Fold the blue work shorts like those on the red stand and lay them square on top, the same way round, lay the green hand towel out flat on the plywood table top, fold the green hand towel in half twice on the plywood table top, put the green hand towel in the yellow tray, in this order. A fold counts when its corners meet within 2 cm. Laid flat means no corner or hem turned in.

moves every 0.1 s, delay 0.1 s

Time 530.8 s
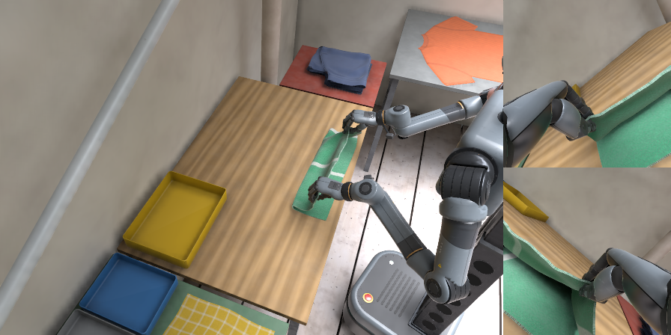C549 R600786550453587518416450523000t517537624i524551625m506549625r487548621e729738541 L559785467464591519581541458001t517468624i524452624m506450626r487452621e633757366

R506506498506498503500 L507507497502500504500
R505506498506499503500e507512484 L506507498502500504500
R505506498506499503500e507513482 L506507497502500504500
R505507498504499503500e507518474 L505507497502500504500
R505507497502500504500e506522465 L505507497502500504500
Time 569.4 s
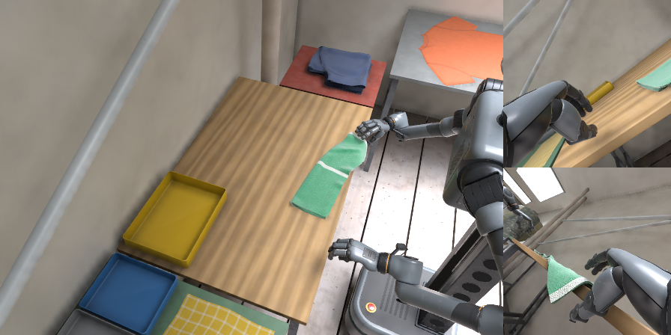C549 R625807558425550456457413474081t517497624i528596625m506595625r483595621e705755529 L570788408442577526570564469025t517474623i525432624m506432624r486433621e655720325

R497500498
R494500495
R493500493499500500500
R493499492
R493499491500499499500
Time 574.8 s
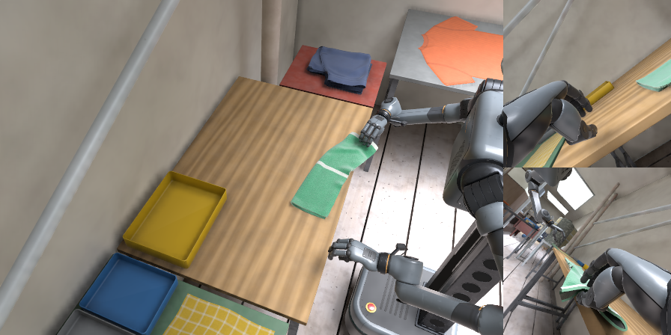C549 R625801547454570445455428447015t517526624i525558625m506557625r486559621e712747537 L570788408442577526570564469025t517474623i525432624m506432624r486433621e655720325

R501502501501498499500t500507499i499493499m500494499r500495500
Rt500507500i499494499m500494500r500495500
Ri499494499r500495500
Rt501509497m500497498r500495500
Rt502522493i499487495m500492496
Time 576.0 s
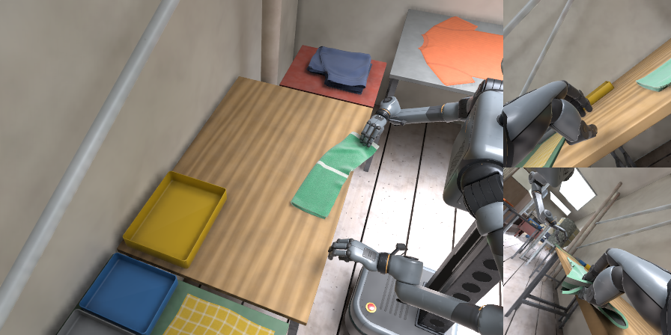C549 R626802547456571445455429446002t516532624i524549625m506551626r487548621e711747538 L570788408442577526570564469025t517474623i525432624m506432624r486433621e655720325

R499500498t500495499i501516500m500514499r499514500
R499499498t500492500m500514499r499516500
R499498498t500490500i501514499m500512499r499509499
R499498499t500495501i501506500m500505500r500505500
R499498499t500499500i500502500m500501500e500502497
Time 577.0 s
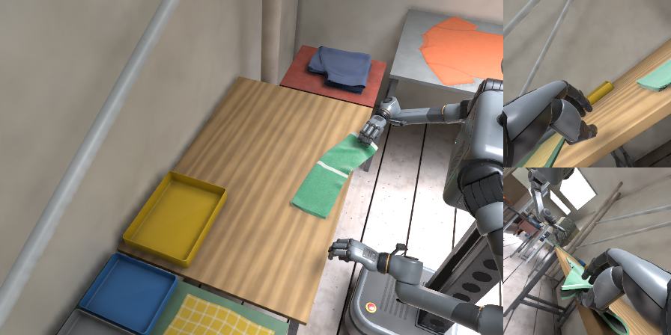C549 R624801545455571446455429445026t517525623i525568625m506568624r486568621e712748537 L570788408442577526570564469025t517474623i525432624m506432624r486433621e655719325

hold
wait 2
R500501499
R499501498498500501500
R498501498497500502500
R497501498496501503500
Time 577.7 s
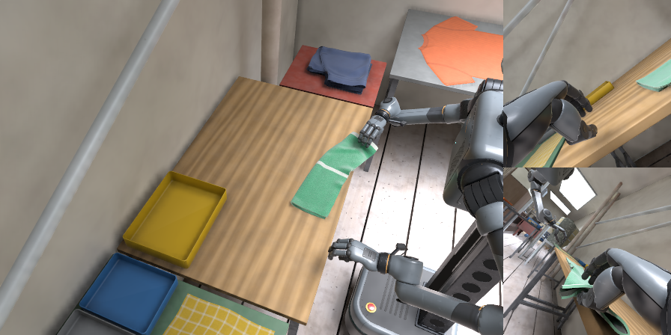C549 R624801545454570445455428446026t517525623i525568625m506568624r486568621e712748536 L570788408442577526570564469025t517474623i525432624m506432624r486433621e655719325

R497502497496501504500
R498502497495500504500
R498500497495501504500
R498500497496502504500
R499500497496502504500
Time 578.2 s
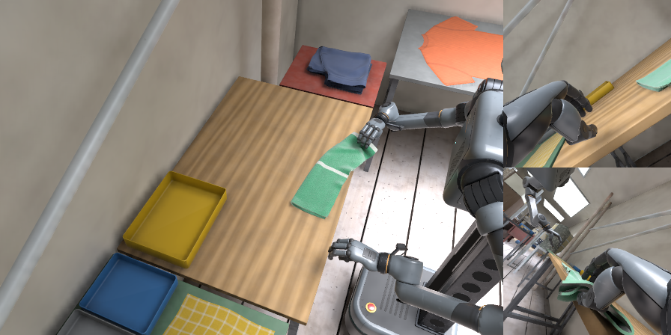C549 R622801543449562440460421453026t517525623i525568625m506568624r486568621e708751534 L570788408442577526570564469025t517474623i525432624m506432624r486433621e655719325

R499499497495501503500
R499498498495501503500
R500497500496502504500
R501496501497502504500
R501495502497501502500
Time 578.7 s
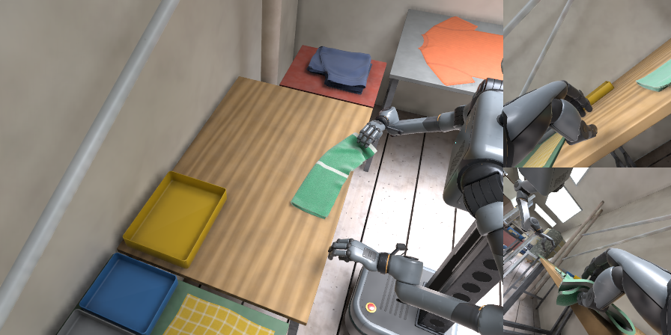C549 R622800542443553437464415461026t517525623i525568625m506568624r486568621e707753532 L570788408442577526570564469025t517474623i525432624m506432624r486433621e655719325

R501494502497501502500
R501493502
R502494502499500501500
R502494502499500501500
R501496501499500501500
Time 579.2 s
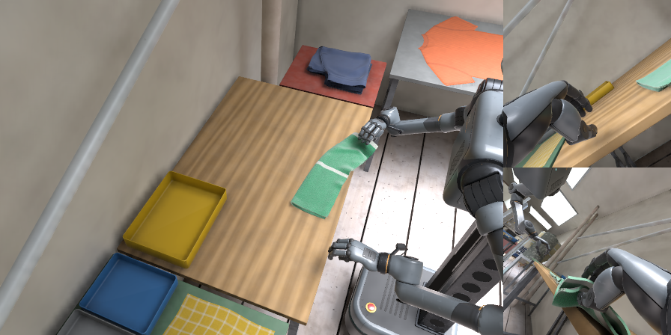C549 R622797543440548436467413465026t517525623i525568625m506568624r486568621e707753532 L570788408442577526570564469025t517474623i525432624m506432624r486433621e655719325

R500497501
R500498501
hold
hold
R500501500t500503500i500498500m500497500r500497500
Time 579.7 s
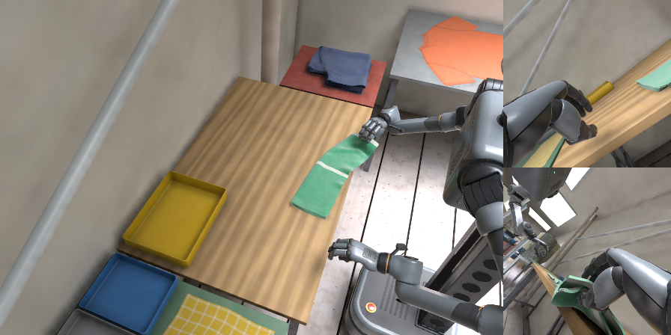C549 R623795544440547436468412465026t517525623i525568625m506568624r486568621e708753532 L570788408442577526570564469025t517474623i525432624m506432624r486433621e655719325

Rt500505500i500495500m500495500r500495500
R500501500500500499500m500495500
R500501500501500499500t500504500i500495500m500495500r500495500
R500501500501500499500t500504500i500495500m500495500r500495500
R500501500501500499500t500504500i500495500m500495500r500495500
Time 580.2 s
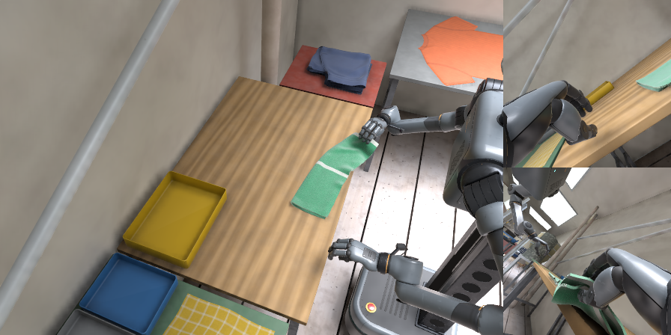C549 R623796544440548436467413465014t517531623i525562625m506561625r486562621e708753532 L570788408442577526570564469025t517474623i525432624m506432624r486433621e655719325

R501501500501500499500t500504500i500495500m500495500r500495500
R501501500501500499500t500504500i500495500m500495500r500495500
R500501501501500499500t500505500i499495500m500495500r500495500
R500500501501500499500t500506500i499494500m500494500r500495500
Rt501507499i499493499m500494499r500495500
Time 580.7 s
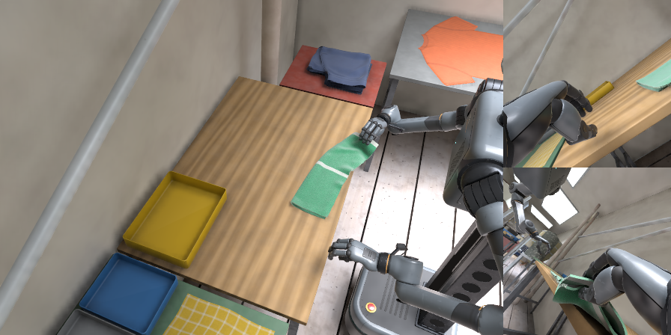C549 R623796544441551437465414463005t516534624i524556625m506555625r487554621e708752532 L570788408442577526570564469025t517474623i525432624m506432624r486433621e655719325

Rt501503499i499492498m500493499r500495500
Rt502516495i499490496m500495497r500496500
Rt503527490i499486494m500492495
Rt505536485i499482492m500490494
hold
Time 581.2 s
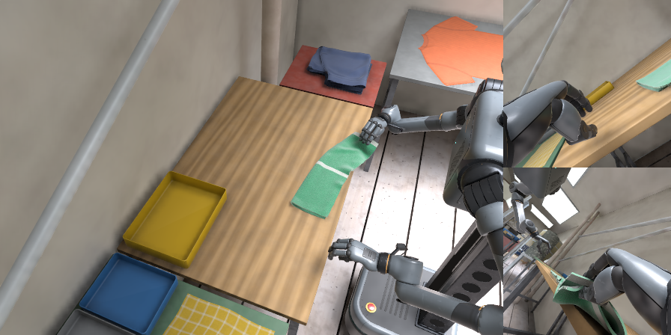C549 R623796544441551437465414463002t516535624i524552625m506554626r487548621e709752532 L570788408442577526570564469025t517474623i525432624m506432624r486433621e655719325

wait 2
R499499502501499500500
R497497505501498499500
R494495509502497499500
R492494511503496498500
R490494513503495498500
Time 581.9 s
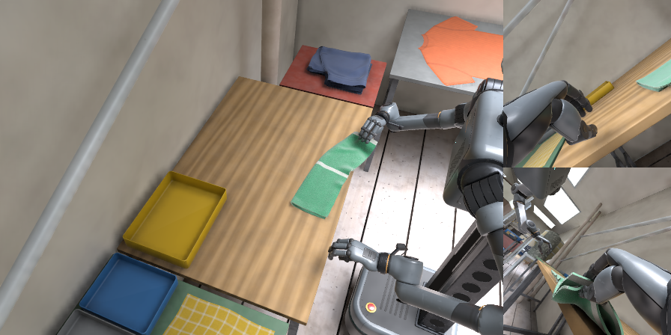C549 R622795546443553437465415461001t516535624i524552625m506554626r487548621e707751535 L570788408442577526570564469025t517474623i525432624m506432624r486433621e655719325

R489494514503494498500
R488494514503494497500
R487495514504494497500
R486496514504494498500
R485497513504494498500
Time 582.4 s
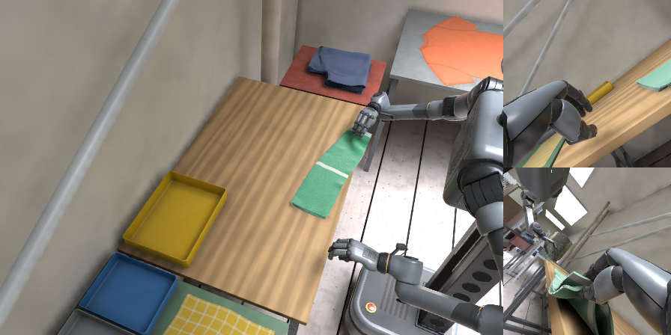C549 R616793554453559434466419452001t516535624i524552625m506554626r487548621e695748542 L570788408442577526570564469025t517474623i525432624m506432624r486433621e655719325

R485497511504493497500
R485496510505493497500
R486495508505493497500
R488494505505493497500
R491494504504495498500
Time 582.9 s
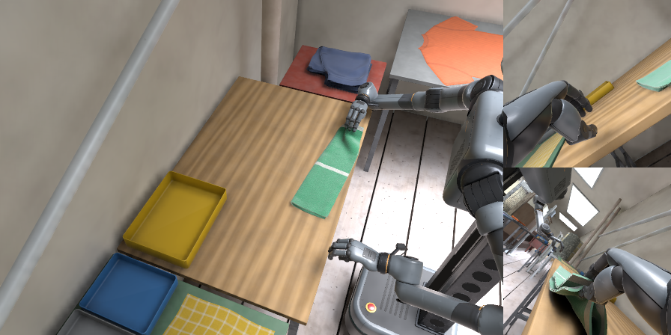C549 R609791560464566434469425442001t516535624i524552625m506554626r487548621e678742547 L570788408442577526570564469025t517474623i525432624m506432624r486433621e655719325

R494496503503497499500
R498498501502498499500
hold
hold
hold
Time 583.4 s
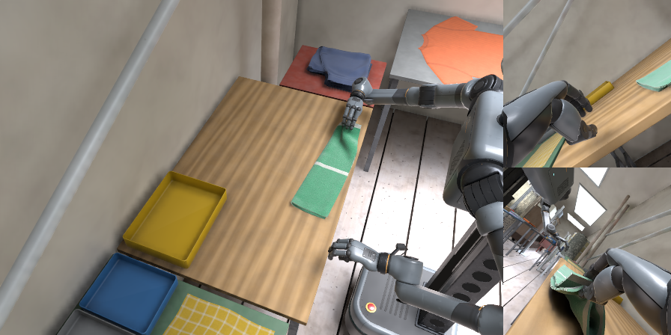C549 R607789561470570435470428437001t516535624i524552625m506554626r487548621e673739549 L570788408442577526570564469025t517474623i525432624m506432624r486433621e655719325

R499499500
R498496497502500500500
R498492494503500499500
R498489490505501498500
R496485486506501497500
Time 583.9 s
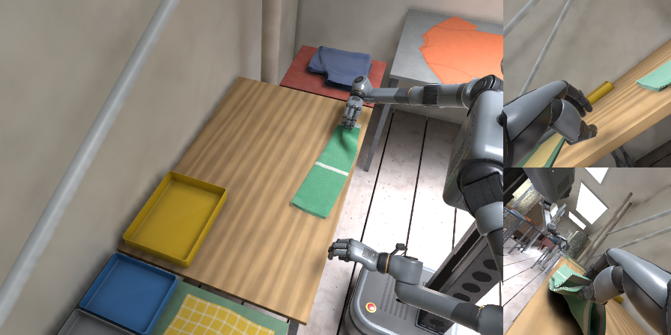C549 R606787560471572437469431435001t516535624i524552625m506554626r487548621e677739549 L570788408442577526570564469025t517474623i525432624m506432624r486433621e655719325

R495481483507501497500
R494480482508501497500
R494480481509501496500
R494479480508501496500e517495503
R494479480508501496500
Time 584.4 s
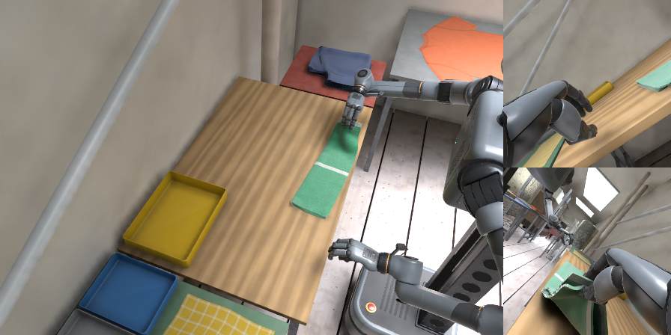C549 R603778550476583450464444425001t516535624i524552625m506554626r487548621e691737552 L570788408442577526570564469025t517474623i525432624m506432624r486433621e655719325

R493480481509501496500
R493480480509501496500
R494481479509501496500
R493482479509501496500
R492482479509500496500
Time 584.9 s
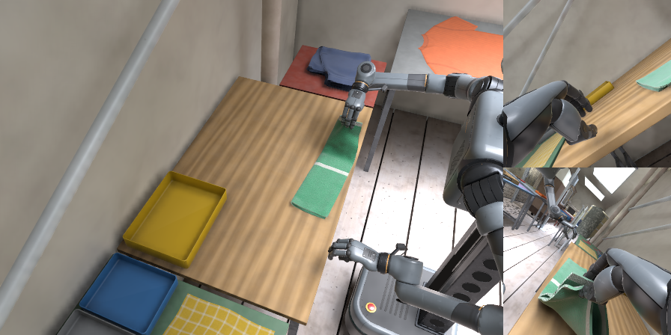C549 R599768540482592465458461418001t516535624i524552625m506554626r487548621e697732555 L570788408442577526570564469025t517474623i525432624m506432624r486433621e655719325

R492481479509500496500
R492482479509500496500
R492483479509500495500
R491483478510500495500
R490485477510500495500
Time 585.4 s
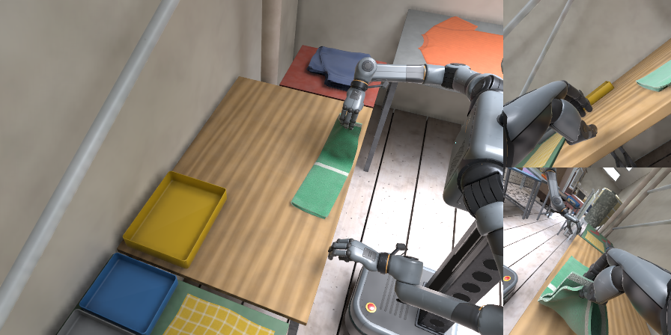C549 R595758529491598482455480413001t516535625i524551625m506554626r487548621e693724559 L570788408442577526570564469025t517474623i525432624m506432624r486433621e655719325

R490486476511500495500
R489487476511500495500
R489488476511500495500
R490491477510500495500
R491492479509500496500
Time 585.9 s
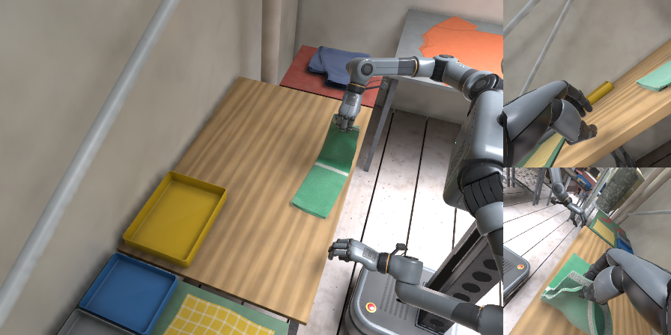C549 R589752517501600503454503411001t516535625i524551625m506554626r487548621e680717562 L570788408442577526570564469025t517474623i525432624m506432624r486433621e655720325

R492494484507500497500
R495496488505500498500
R498498494503500499500
hold
R500500500
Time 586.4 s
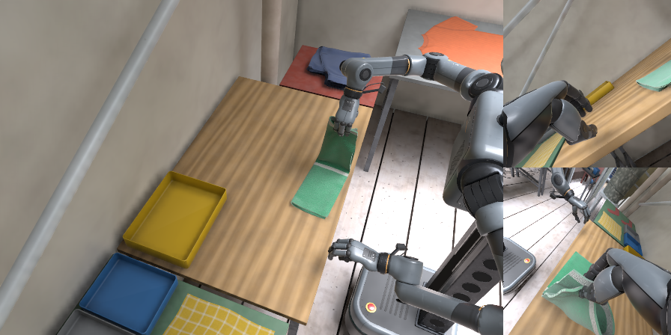C549 R586750511506599513455514412001t516535625i524551625m506554626r487548621e669714561 L570788408442577526570564469025t517474623i525432624m506432624r486433621e655719325

hold
hold
hold
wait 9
R501498497502500499500
R501495494504500497500
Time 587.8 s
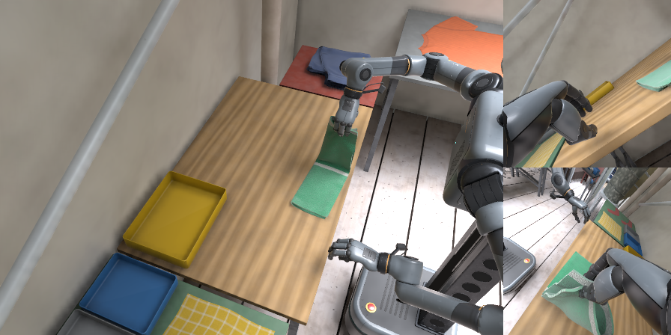C549 R586750511506599513455514412001t516535625i524551625m506554626r487548621e669714561 L570788408442577526570564469025t517474623i525432624m506432624r486433621e655719325

R501493490506500496500
R500493486508500496500
R497497483509499496500
R493501481510499497500
R491505480511499498500
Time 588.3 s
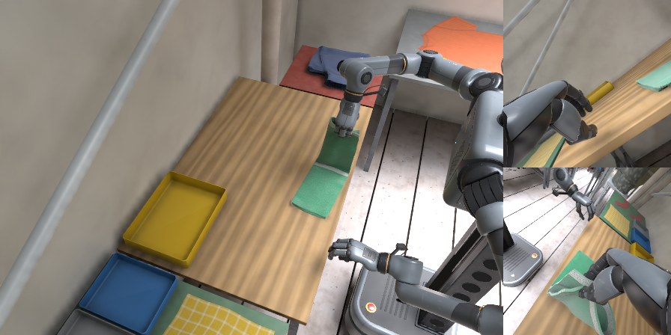C549 R586747506512596524456527414001t516535625i524551625m506553626r487548621e661711560 L570788408442577526570564469025t517474623i525432624m506432624r486433621e655719325

R491506480510499499500
R492508480509499499500
R492509481509499499500
R492510482509499499500
R492511483508499498500
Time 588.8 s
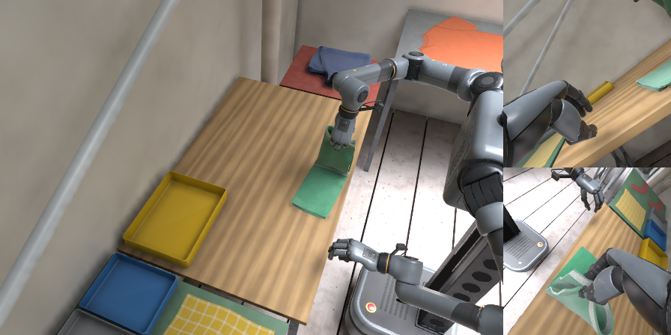C549 R581751496515590542459544420001t516535625i524551625m506553626r487548621e646709553 L570788408442577526570564469025t517474623i525432624m506432624r486433621e655720325

R491513484508499498500
R492514485508499498500
R492514485507499498500
R492514485507499498500
R493515486507499498500
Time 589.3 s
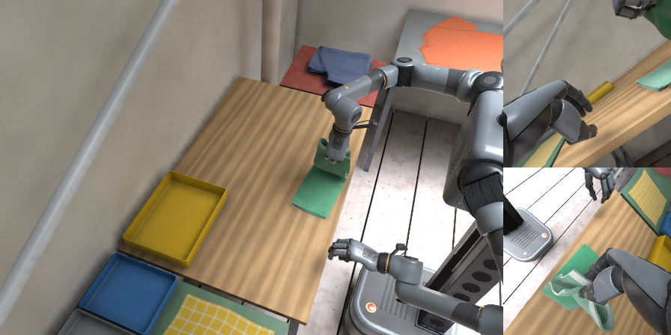C549 R577758488518582555463557427001t516535625i524551625m506553625r487548621e634708543 L570788408442577526570564469025t517474623i525432624m506432624r486433621e655719325

R493515486506499498500
R493516486505500498500
R493516486505500497500
R493516487505500497500
R493515487505500498500
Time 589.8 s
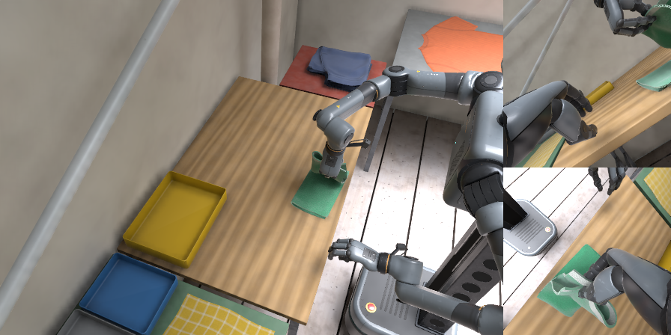C549 R573766481522574564467567434001t516534625i524551625m506553625r487548621e625710532 L570788408442577526570564469025t517474623i525432624m506432624r486433621e655720325

R494515489505500498500
R495514491504499499500
R496511493503499499500
R498507495502500499500
R499504497
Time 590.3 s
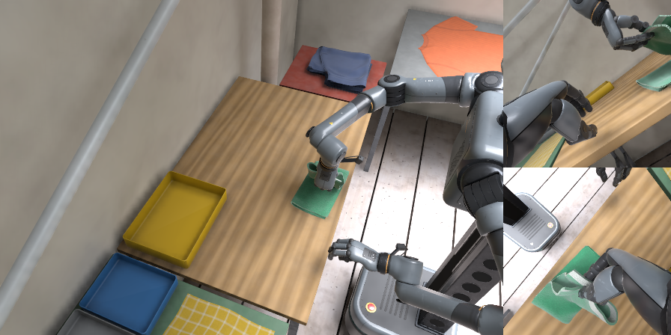C549 R569773476524568570470573439001t516534625i524551625m506553625r487548621e620711521 L570788408442577526570564469025t517474623i525432624m506432624r486433621e655719325

hold
hold
hold
hold
hold
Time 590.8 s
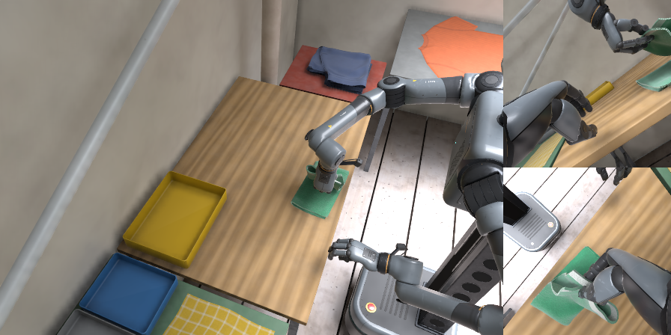C549 R569774475525567570470574440001t516534625i524551625m506553625r487548621e620711520 L570788408442577526570564469025t517474623i525432624m506432624r486433621e655719325

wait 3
R499502499501500500500
R498504497
R497506495501500499500
R497508494501501499500
R496511493502501499500
R495512493502501499500
